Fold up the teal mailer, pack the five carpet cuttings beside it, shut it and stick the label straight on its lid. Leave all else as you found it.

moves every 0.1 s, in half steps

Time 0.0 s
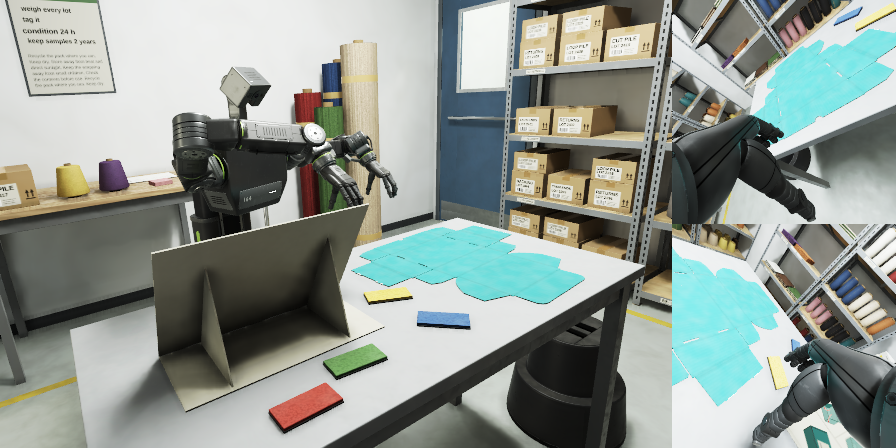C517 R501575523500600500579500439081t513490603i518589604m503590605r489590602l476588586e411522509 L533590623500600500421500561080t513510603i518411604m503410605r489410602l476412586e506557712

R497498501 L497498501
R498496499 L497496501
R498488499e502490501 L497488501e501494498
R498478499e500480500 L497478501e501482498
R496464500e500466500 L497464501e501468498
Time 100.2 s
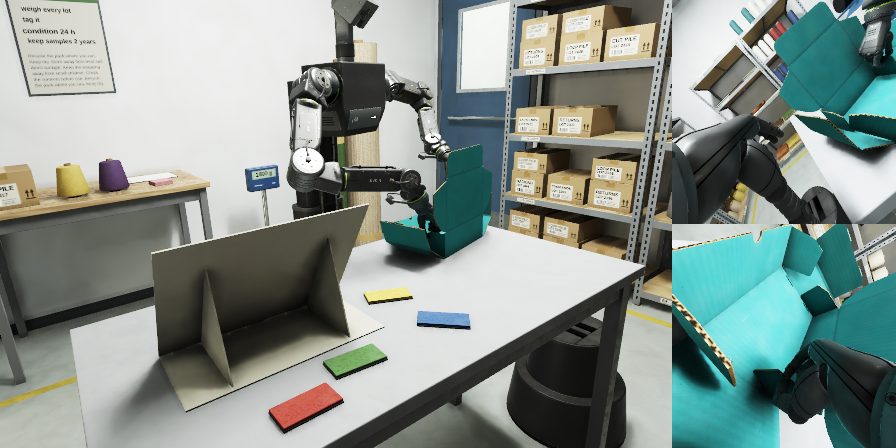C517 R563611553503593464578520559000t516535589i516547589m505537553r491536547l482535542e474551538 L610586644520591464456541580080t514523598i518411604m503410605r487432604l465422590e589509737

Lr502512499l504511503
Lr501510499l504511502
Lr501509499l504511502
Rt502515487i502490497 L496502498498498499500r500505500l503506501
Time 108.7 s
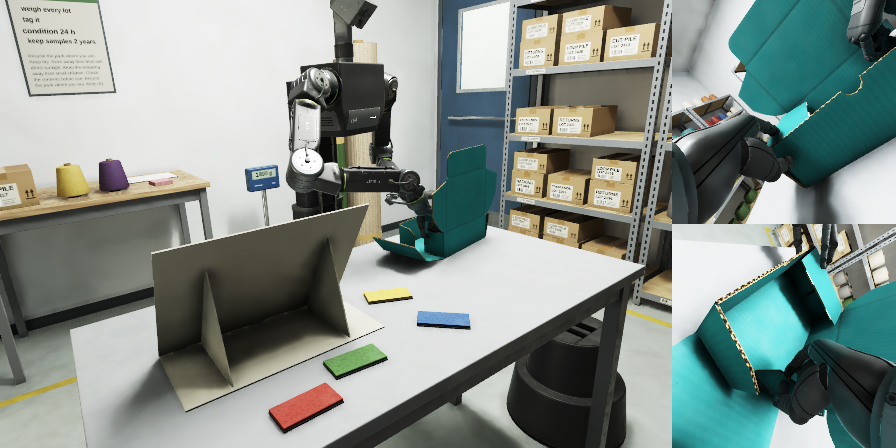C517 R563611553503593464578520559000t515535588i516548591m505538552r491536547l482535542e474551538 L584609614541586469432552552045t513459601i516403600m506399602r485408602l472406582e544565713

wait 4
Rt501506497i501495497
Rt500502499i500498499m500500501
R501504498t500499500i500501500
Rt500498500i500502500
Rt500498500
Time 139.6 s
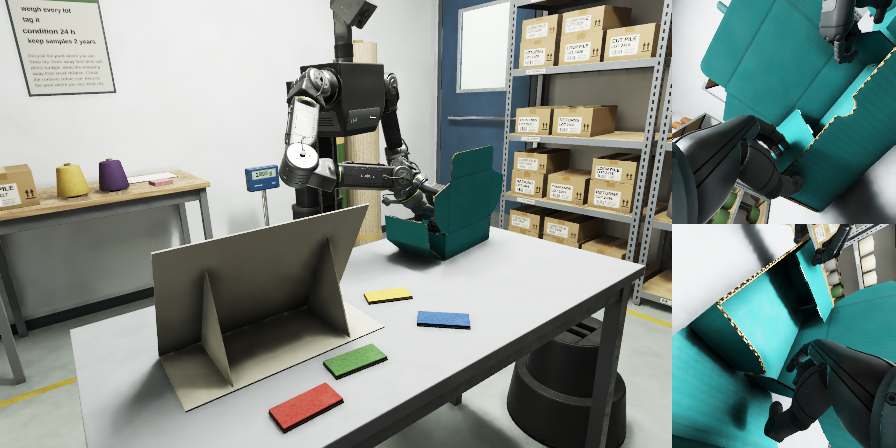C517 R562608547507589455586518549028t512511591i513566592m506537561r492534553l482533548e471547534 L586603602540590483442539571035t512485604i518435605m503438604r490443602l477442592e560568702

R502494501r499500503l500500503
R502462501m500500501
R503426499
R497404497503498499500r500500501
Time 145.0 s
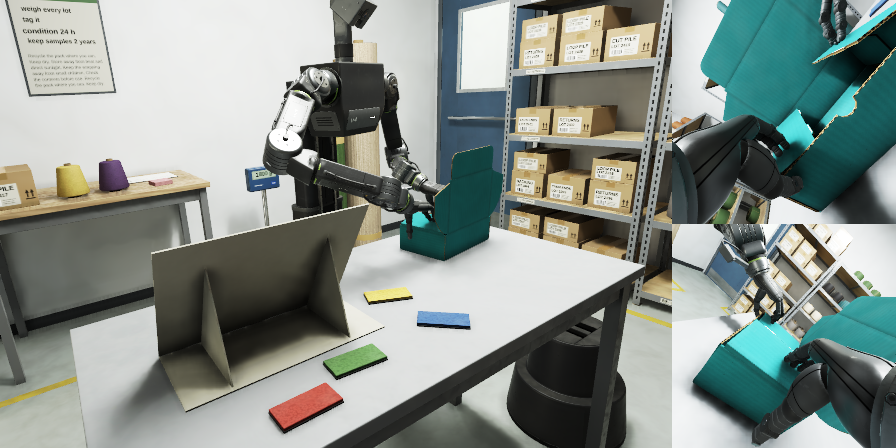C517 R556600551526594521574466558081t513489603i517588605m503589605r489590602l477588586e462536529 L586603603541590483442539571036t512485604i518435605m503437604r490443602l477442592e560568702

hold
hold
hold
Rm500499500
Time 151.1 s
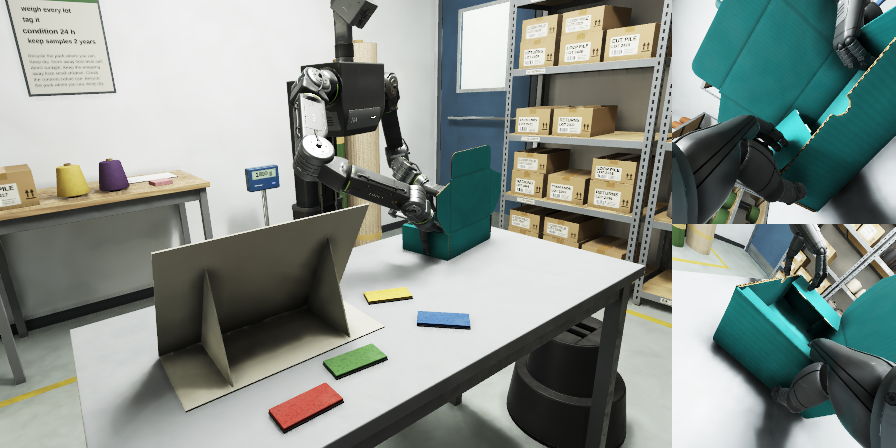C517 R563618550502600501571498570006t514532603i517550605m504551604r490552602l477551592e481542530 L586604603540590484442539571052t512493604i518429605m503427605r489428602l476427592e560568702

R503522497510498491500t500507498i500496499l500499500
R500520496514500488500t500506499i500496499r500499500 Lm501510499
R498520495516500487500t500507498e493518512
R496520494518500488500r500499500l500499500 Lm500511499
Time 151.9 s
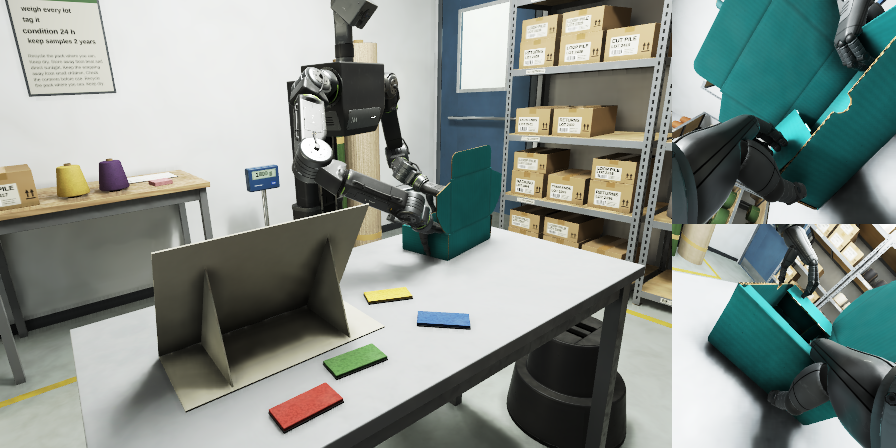C517 R564618550511599509569486571011t514526604i517549605m504550604r490550602l476549592e480544531 L586604603540590484442539571052t512493604i517429605m503427605r489428602l476427592e560568702

R496522494495500513500 Li500501500m500512499
R498522495492500514500r500499500l500499500 Li501501500
R499522497491500516500
R501522498488502517500r500499500 Li501500500
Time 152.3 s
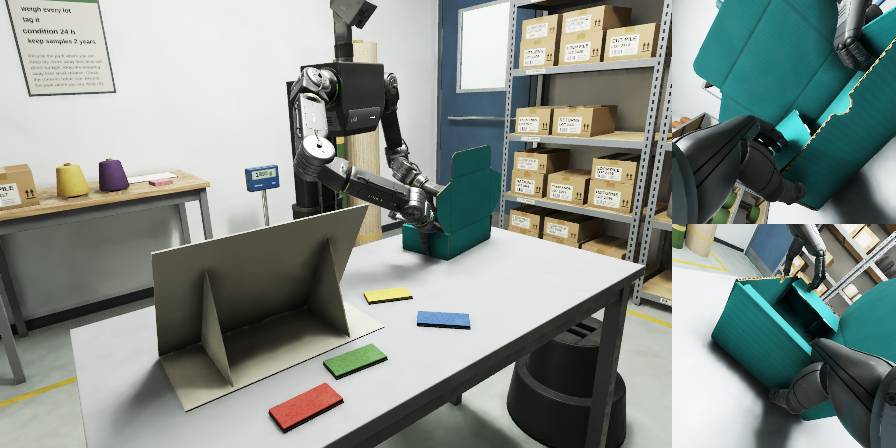C517 R563619550504600502570496571007t514530603i517548605m504550604r490549602l476548592e482542530 L586604603540590484442539571051t512493604i518429605m502428605r489428602l476427592e560568702

R502522501488502517500
R502522501488500519500 Lm502511499
R502522501485500520500r500499500
R500522500486500518500
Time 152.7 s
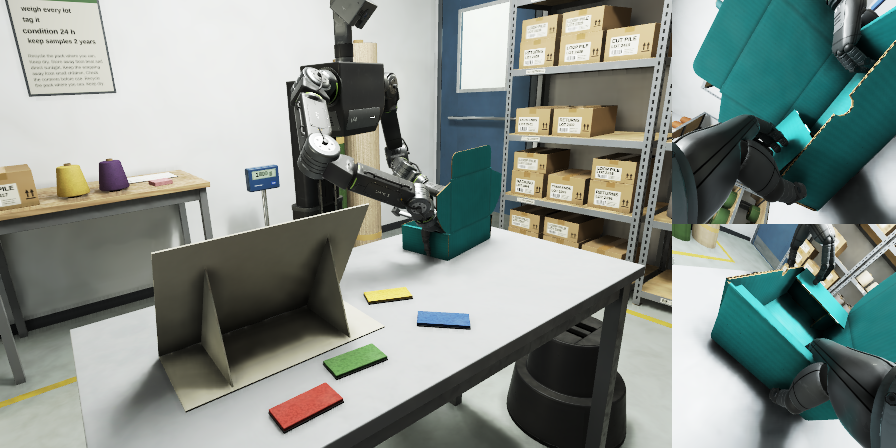C517 R564619550496600495570507571007t514529604i517548604m504550604r490548602l477548592e486541529 L586604603540590484442539571051t512493604i518429605m503429605r489428602l476427592e560568702

R499522497488500512500
hold
R497522497
hold
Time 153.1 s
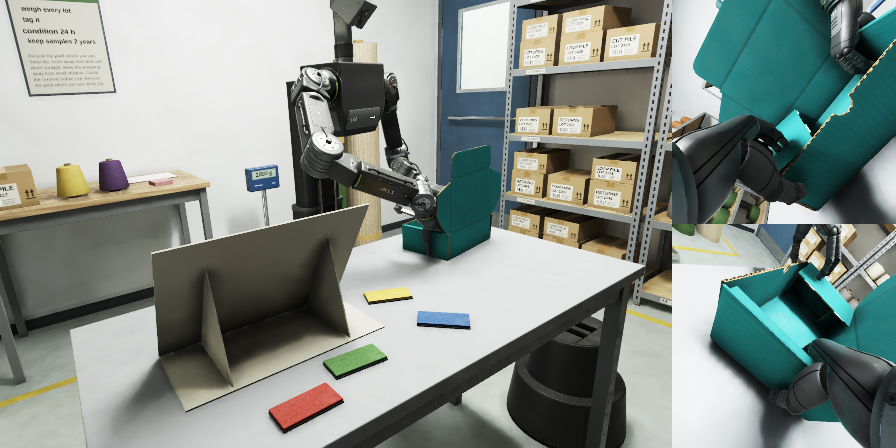C517 R564619550492599492570511570008t514528604i517548604m504550604r490548602l477548592e487540529 L586604603540590484442539571051t512493604i518429605m503429605r489428602l476427592e560568702

Lm502512498
hold
R497522497498500504500 Lt500496500i500504500m501509499r500504500l500503500
R495520496504500495500 L503508499t500495500i500505500m500506500r500505500l500504500
R493518495512500488500 L503506497t500495500i500505500m500505500r500505500l500504500
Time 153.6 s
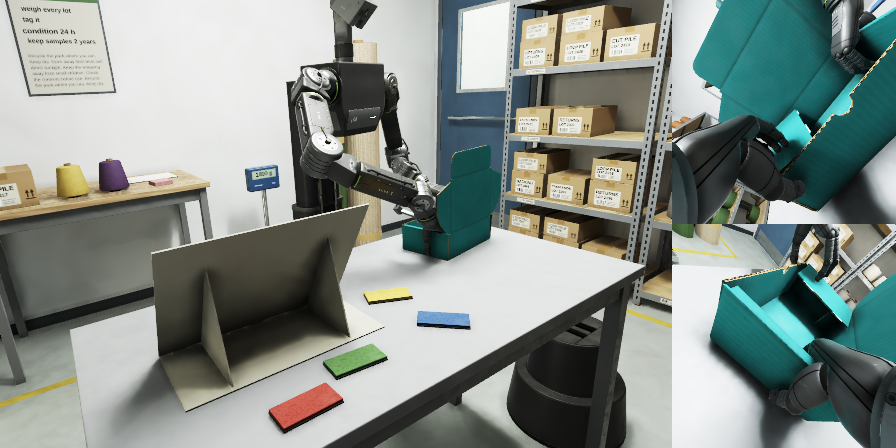C517 R564619550494600494570508570008t514528604i517547604m504549604r490548602l477548592e487540529 L586604603540590484442539571046t512489604i518430605m503430605r489432602l477430592e560568702

R494516493519500482500 L506506496t500496500i500505500r500504500l500504500
R492514492522500479500 L506506496r500502500
R494512493522500479500 L507504494m500505501
R494512493519500482500e478516510 Lt501493499m500501500r500502500l500502500
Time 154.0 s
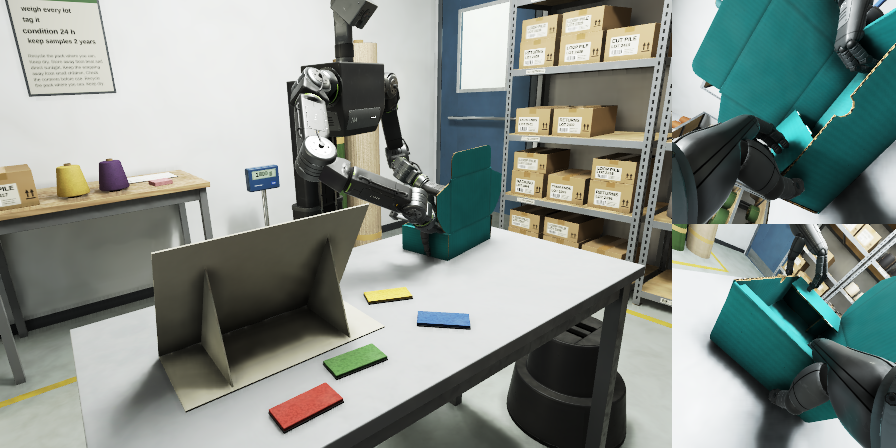C517 R564619550504600504570494571009t514527604i517547604m504550604r490548602l476548592e483543530 L587604602540590484442539571043t512488605i518433605m503432605r490435602l476434592e561568702

R494512493508500492500r500499500e492506503 L506506496t501482497i499509499m500504500
R495514496498502504500e505498498 Lt502474494i499513498m500506499
R496516498491502511500e517492496 Lt502479495i499513498
R499518502487502516500i500498499r500499500 Lt502485496m500508499r500503500l500503500
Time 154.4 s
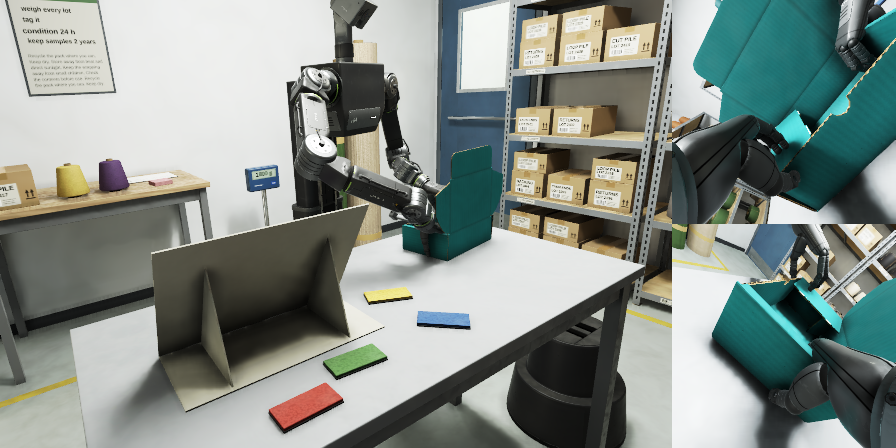C517 R563619549502600501570497571008t514529604i517547604m504550604r490547602l476548592e483542530 L587604602540590484442539571032t512478603i517434605m503433605r490437602l476435592e561568701

R501518503483500519500 Lt501493499i500509500m500505500
R501520503483500519500 Lt501499500i501505500m500503500r500503500
R501520503487500514500r500499499
R498520499492500509500 Lt501500500i501503500m500501500
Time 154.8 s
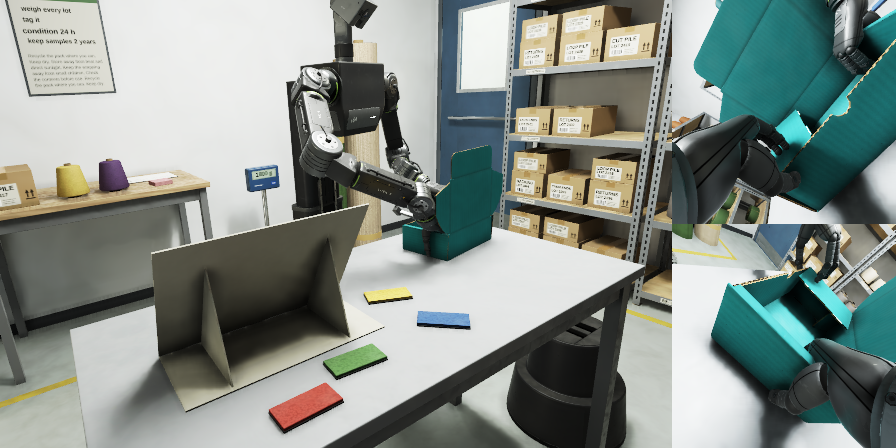C517 R564619550494600494570509571008t514527604i517547603m504549604r490546602l477548592e487539529 L587603602540590484442539571032t512479604i517435605m503434605r490440602l476438592e561568701

Li500504500m500503500r500502500l501502500
R496520498
Lt500501500m500502500
Li501503500
R496518498499500502500 L506500502t500502500i501502500m500501500r500499500
R495518496503500499500 L505476509t500510502i501494501m500494501r500490502l499491500
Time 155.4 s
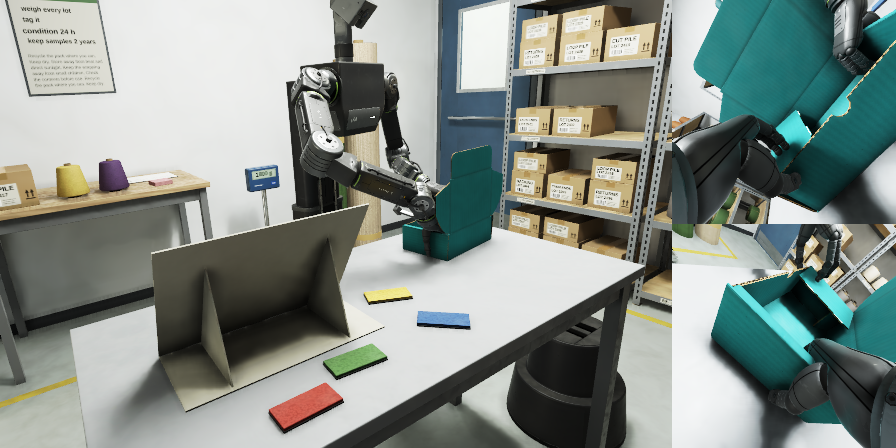C517 R564619550494600494570509571008t514527604i517547603m504549604r490546601l477548592e487539529 L587603602540590484442539571033t512481604i517435606m503435605r490441602l477440592e561568701

R495516496504502495500 L509452515t500522501i500485501m500484501r500481502l499481498
R493514495505502493500 L511432520501504503500t501526499i500477499m500480501r500473500l499478496e530484521
R493512495505502493500 L516430524501510503500t501520497i500480497m500482499r500483499l501484495e544476530
R495512496504502495500 L524438525502518505500i500488497r500487498l501491496e563462540
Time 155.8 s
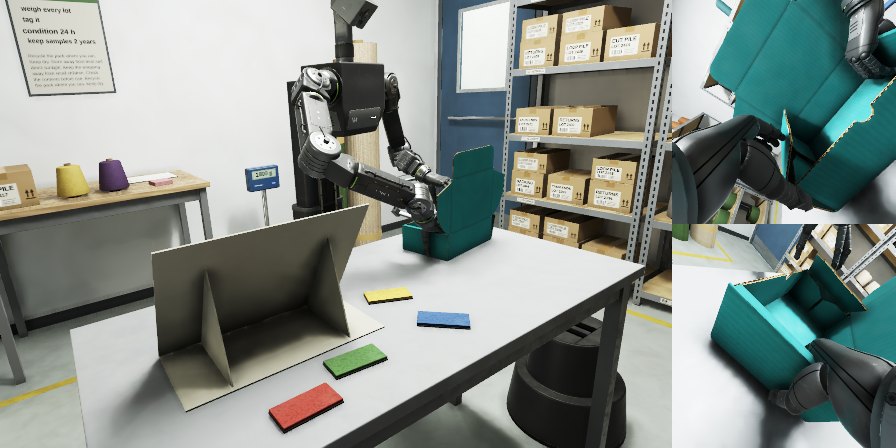C517 R563619550497600497571504570008t514528604i517547604m504549604r490546601l477548592e485540529 L589595605539591484442537573079t513506604i518414605m503415606r489416604l476417589e565566704

R495512496503502497500 L534450528504528506500i500496499l500495497
L544460530503538508500t500502500i500501500
L551466533504544510500i500501500
L554470532503548512500
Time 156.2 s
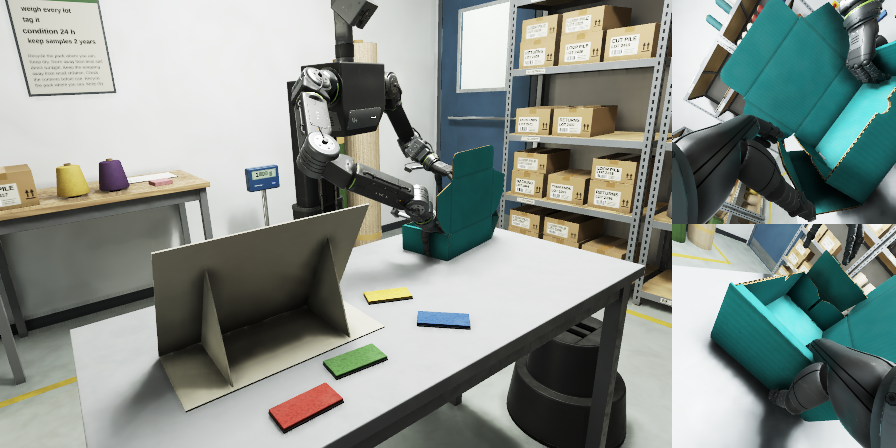C517 R563619549499600498572502570008t514528604i517547604m504550604r490546601l477548592e484540529 L594588609532593479455534583080t513511603i518411604m503411605r489411602l477415587e578556713

L556472532503548512500
L555476530503550512500
L554478527505550513500
L553482523504550510500
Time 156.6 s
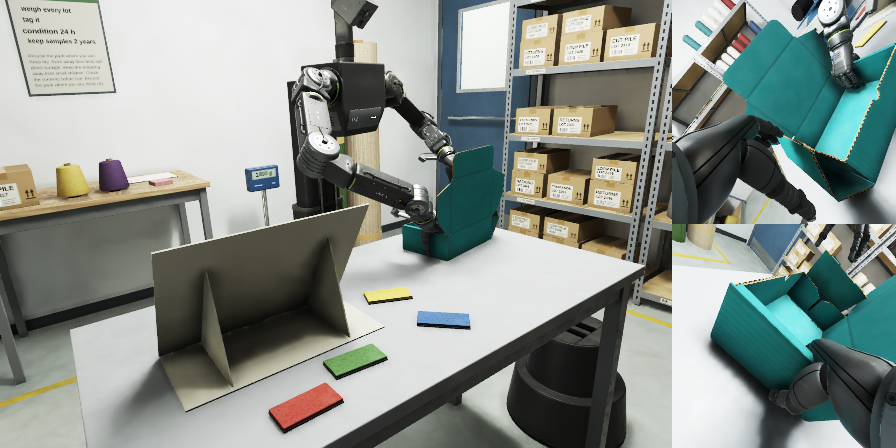C517 R563619549499600498572502570008t514528604i517547604m504550604r490546601l477548592e484540529 L602584614519595475478529593080t513511603i518411604m503411605r489411602l477415587e593538720

L553486518504548510500
L553492514503548508500
L554494510503546508500
L557498505502546505500
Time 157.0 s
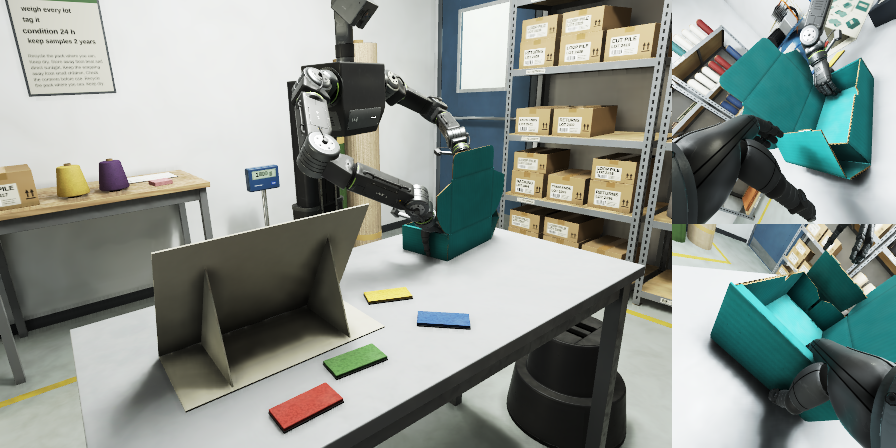C517 R563619549498600498572502570008t514528604i517547604m504550604r490546601l477548592e484540529 L609583616507596475503525597080t513511603i518411604m503411605r489411602l477415587e603522719

L556502500503546503500
L552504496503548503500
L546504494502550505500
L544504493502552505500
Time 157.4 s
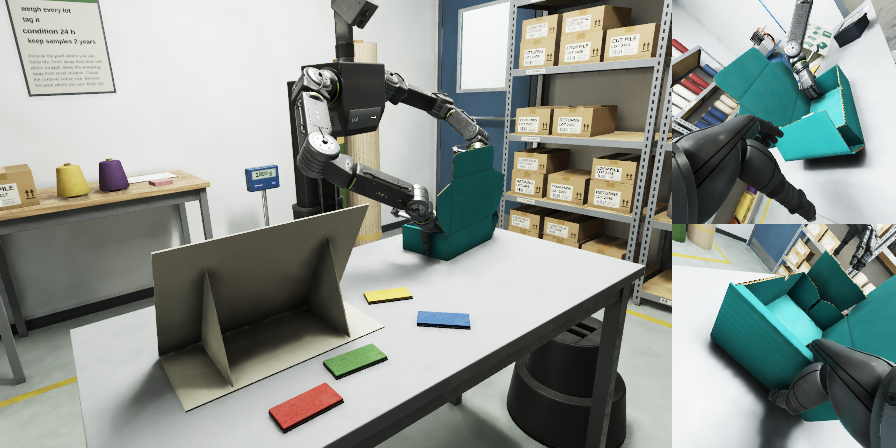C517 R563619549498600498572502570008t514528604i517547604m504549604r490546601l477548592e484540529 L618584617499597477527523594080t513511603i518411604m503411605r489411602l477415587e607521714

L542504494500552504500
L542506494502552505500
L542506494503550503500
L544508495503550503500
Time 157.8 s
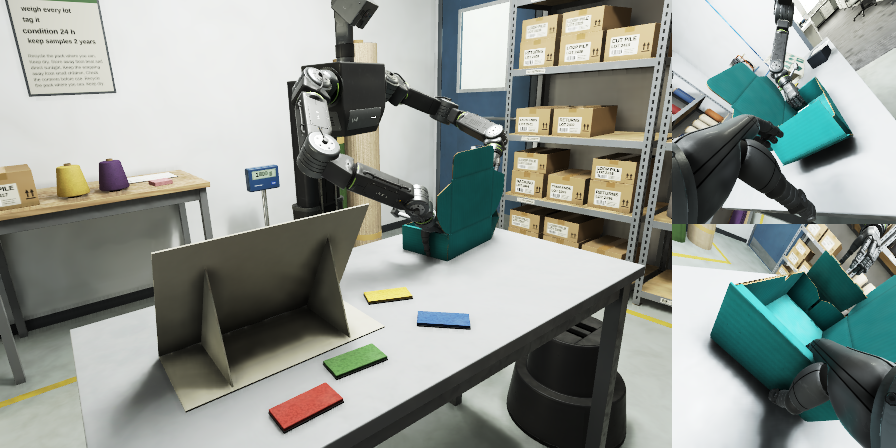C517 R563619549499600498572502570008t514528604i517547604m504549604r490546601l477548592e484540529 L625585616490597479551523583080t513511603i518411604m503411605r489411602l477415587e610526704

L539508495503546503500
L526504496504532502500
hold
hold
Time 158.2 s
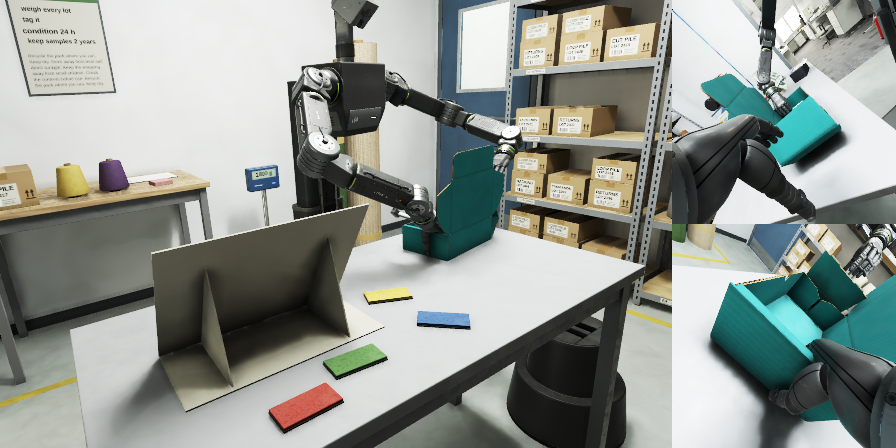C517 R563619549498600498572502570008t514528604i517547604m504549604r490546601l477548592e484540529 L630586616484597483566523571080t513511603i518411604m503411605r489411602l477415587e612528694

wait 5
L497500497
hold
hold
hold
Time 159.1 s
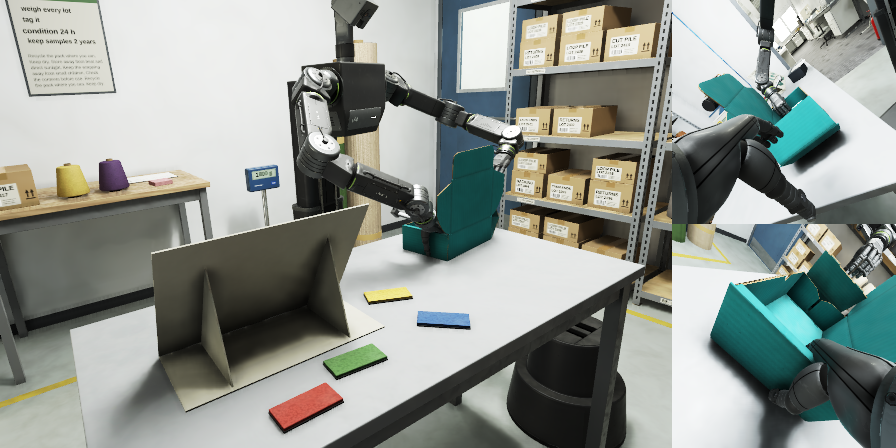C517 R563619549499600498572502570008t514528604i517547604m504549604r490546601l477548592e484540529 L630586616485597483567523571080t513511603i518411604m503411605r489411602l477415587e612528694

L477502473499502502500e501504487
L457506453496502505500e500512478
L453526447492502508500e497522472
L459546459492502508500
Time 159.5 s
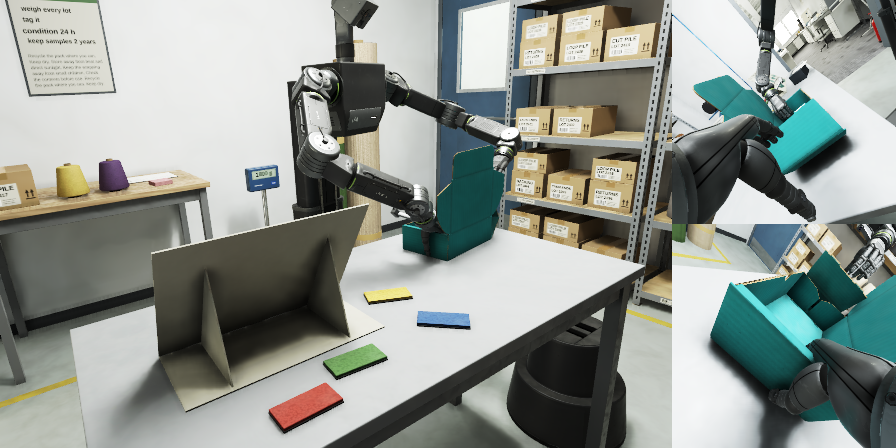C517 R563619549499600498572502570008t514528604i517547604m504549604r490546601l477548592e484540529 L625588610483597482567525570080t513511603i518411604m503411605r489411602l477415587e612530691

L462552462493500506500
L456546460
L447532451
L442518447497500501500
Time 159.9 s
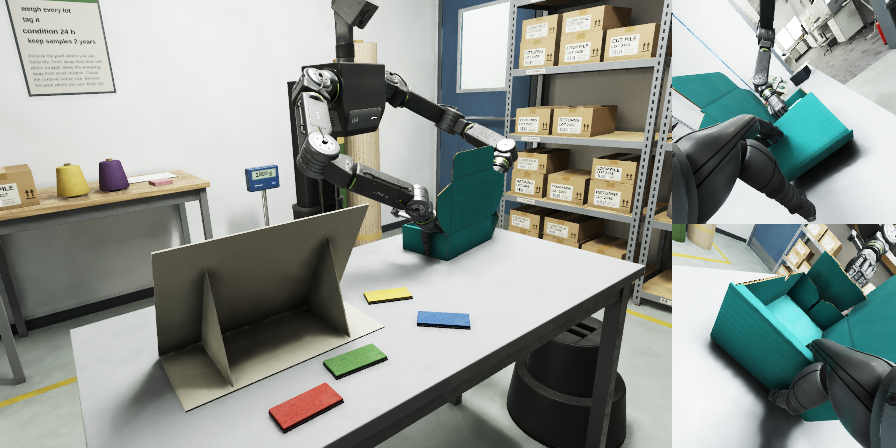C517 R563619549498600498572502570008t514528604i517547604m504549604r490546601l477548592e484540529 L619595604480596479567529569080t513511603i518411604m503411605r489411602l477415587e611535687

L437516443497500503500
L438518446493500506500
L450526455493500506500
L462534466493500506500e486524472
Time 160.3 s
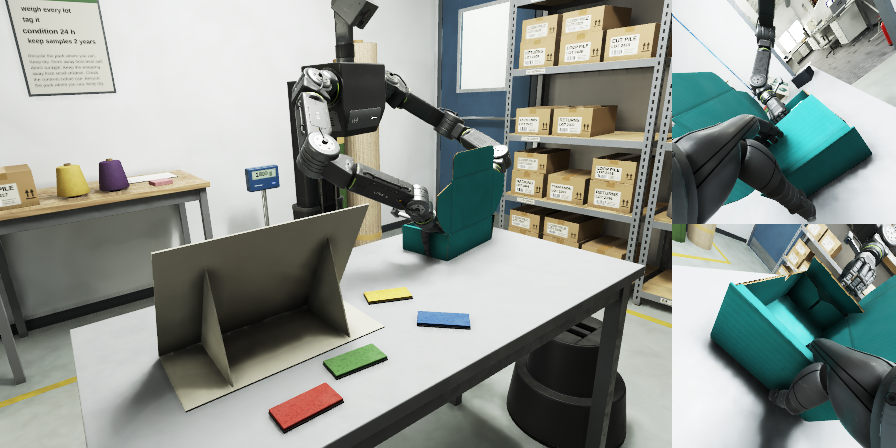C517 R563619549498600498572502570008t514528604i517547604m504550604r490546601l477548592e484540529 L609598596478595477566532568080t513511603i518411604m503411605r489411602l477415587e609539683

L476528479
L488518488m501500500
hold
Lm501500501
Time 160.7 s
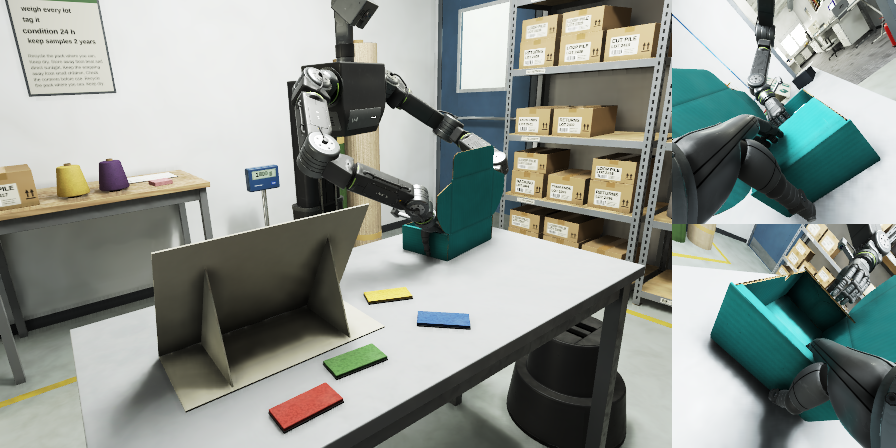C517 R563619549499600498572502570008t514528604i517547604m504550604r490546601l477548592e484540529 L607601593476594475565535567080t513511603i518411604m503410605r489411602l477415587e607541680

hold
hold
hold
Li500501501m500501500l500499500
L497502492503500499500t500494501i500511501m500507499r500506500l500506503
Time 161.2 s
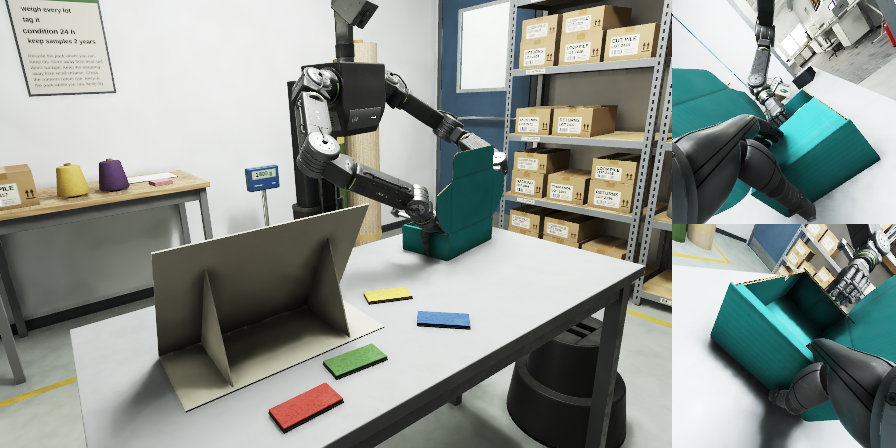C517 R563619549499600498572502570008t514528604i517547604m504550604r490546601l477548592e484540529 L607602593476594475565535567080t513511603i518411604m504410606r489411602l477415587e607541680

L495504487503502497500t500489501i500517501m500512499r500511500l500510504
L494506482504502495500t500488501m500512500r500511500
L495506481504502495500t500487500i500512500m500512500r500511500l500509502
L496506479504502495500t499488500i500507500m500512500r500511500l500507501
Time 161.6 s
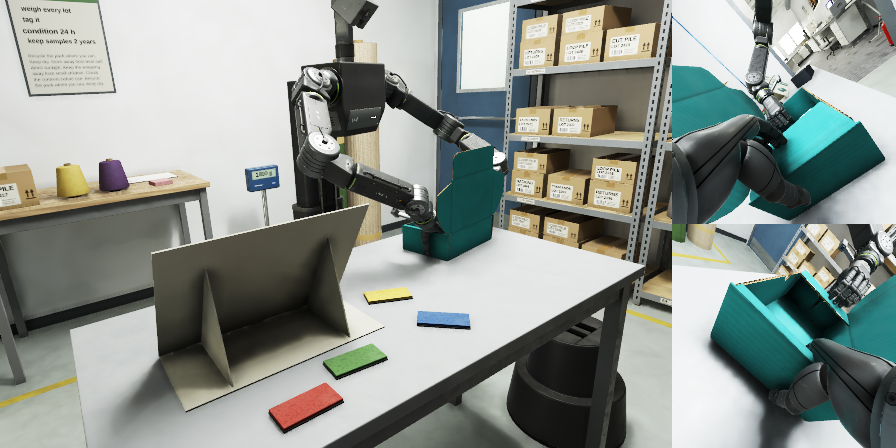C517 R563619549499600498572502570008t514528604i517547604m504550604r490546601l477548592e484540529 L606602591477595477566533567060t513498605i518427605m504423605r490423603l477426591e607541678

L496506479504502495500t499495500i500506500m500505500r500505500
L494508478504502495500t500495500m499505500r500504500
L495510481507502494500m499501500r500503500
L494522482511502489500t501489499i500505500m500503500
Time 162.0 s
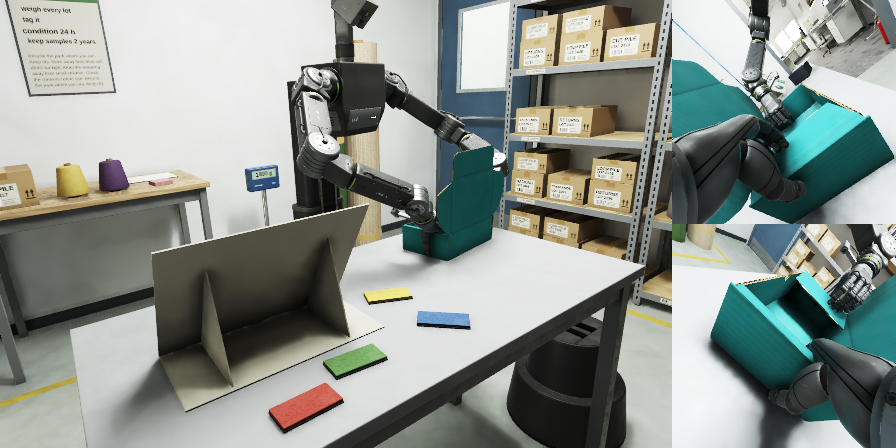C517 R563619549499600498572502570008t514528604i517547604m504550604r490546601l477548592e484540529 L605604588479596479568529567047t513490605i518432605m503430605r490430603l477430592e607541674

L493530486515502485500t501484498i500508500m500504500r500506500l500504500
L493528491513500486500t500488499i500507500
L494518493508500491500t500494500i500504500r500505500l500505500
Lt500494500
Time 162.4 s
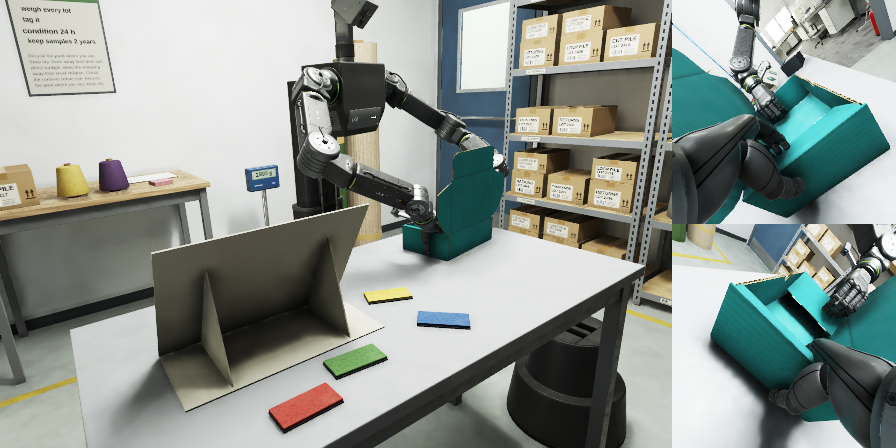C517 R563619549499600498572502570008t514528604i517547604m504549604r490546601l477548592e484540529 L605607587486598486570520569039t513487604i518437605m503433605r490436603l477434592e608540671

Lt501496500i499500500
Lt501497500i499498500m500499500
Lt500498500
Lt500498500i500498500
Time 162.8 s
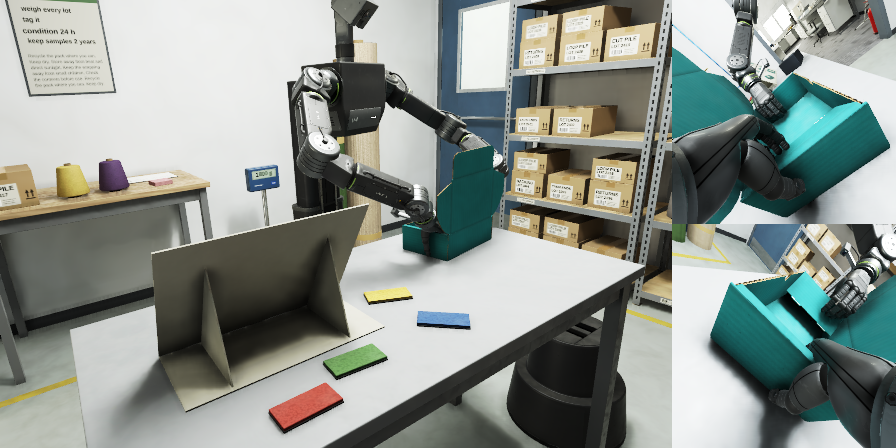C517 R563619549499600498572502570008t514528604i517547604m504549604r490546601l477548592e484540529 L605608587487598487570519569042t513489605i517435605m503433605r490437603l477436592e608540671

Lt500498500m500499500
L497506497t500493499i500501500m500501500
L498516499504500495500t501483497i500508499m500503499r500503499
L500528500508500491500
L500534500511500489500t501482497i500509499m500504499l500502500
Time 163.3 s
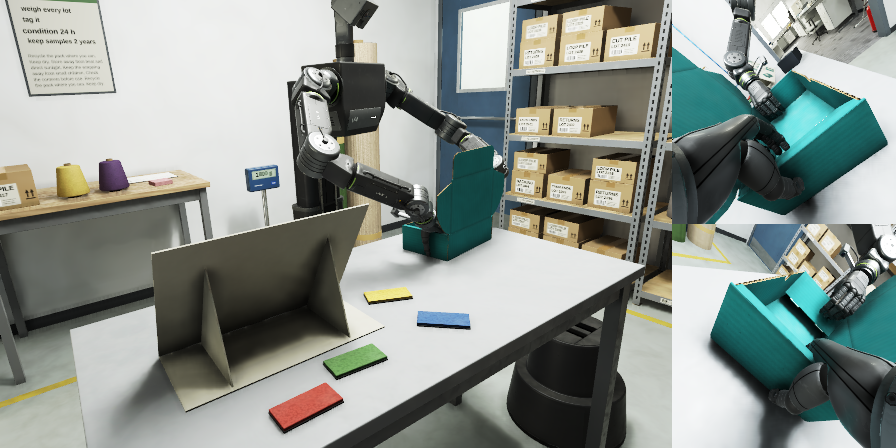C517 R563619549499600498572502570008t514528604i517547604m504549604r490546601l477548592e484540529 L606609587489599488571516569037t513486604i517438605m503435604r490439602l477436592e607541670

L500534500511500489500t501483497i500508499m500504500r500503500l500503500
L500528500510502491500t501482497i500508499m500505500r500501500l500503500
L497522501508504492500t502481496i500507499m500504500r500502500l500503500
L497514501t502481496i500507499m500504500r500502500l500503500
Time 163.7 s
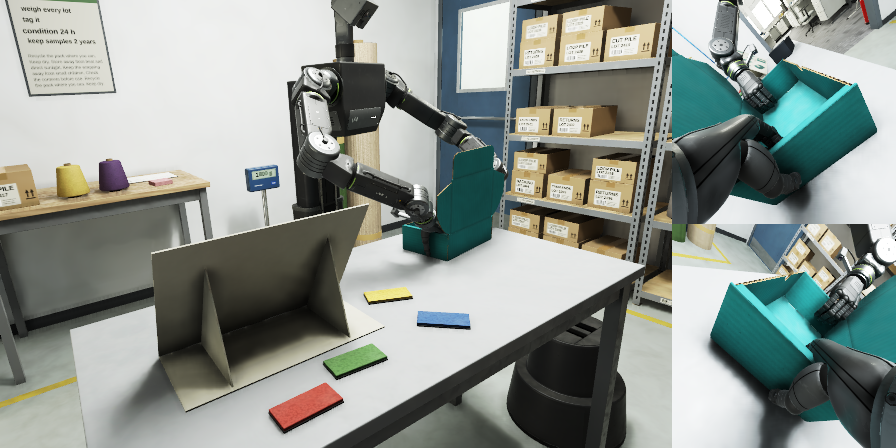C517 R563619549499600498572502570008t514528604i517547604m504549604r490546601l477548592e484540529 L607613588494600494572509569025t513480603i517445604m503440604r490441602l477439592e607541668

L497510501503504497500t502480494i500507498m500504499l500504500
L497508501503504497500t502479494i500508498m500504499r500502500
L497508501503504497500t502479493i500509497m500504499r500502500l500503500
L497508501503504497500t502479493i499511497r500502500
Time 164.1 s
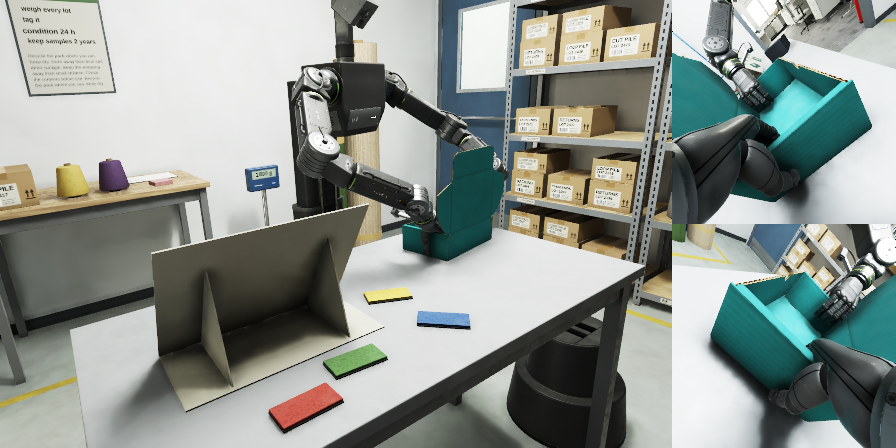C517 R563619549499600498572502570008t514528604i517547604m504549604r490546601l477548592e484540529 L607614589496600496573506568020t513477603i518445604m503443604r490443602l476443592e607540667

L497510503503506497500t502478493i499512497r500503499
L498510504503506497500t502477492i500513496m500504499
L500510504i500514496r500503499
L500512504503504497500t503476491
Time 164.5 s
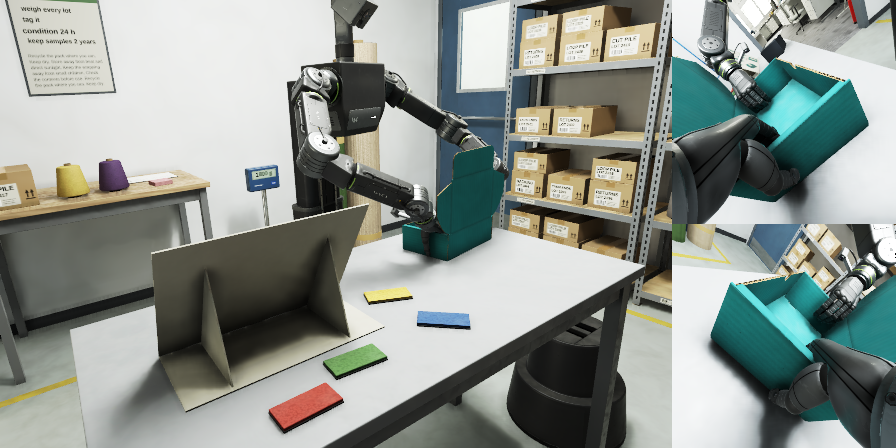C517 R563619549499600498572502570008t514528604i517547604m504550604r490546601l477548592e484540529 L607614589497600497575504566019t513476603i517444604m503443604r489444602l476444592e607540666

L500512504503504497500t503475490i499516495m501505499
L500512504
hold
hold
